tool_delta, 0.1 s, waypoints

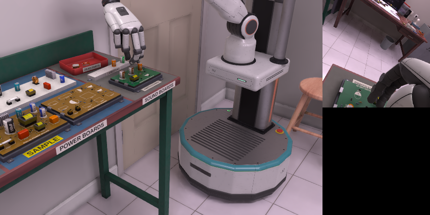R -103 473 1239, 2 100 -1, 61 -2 -79, 23, tips 21 45 176, 34 88 178, 8 89 178, -14 59 85, -31 57 77. Camera 1377, 1 48 88, 100 -1 0

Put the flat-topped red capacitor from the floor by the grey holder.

R508493498500500510501t500500500i500501500m500500500r500500504l501499503
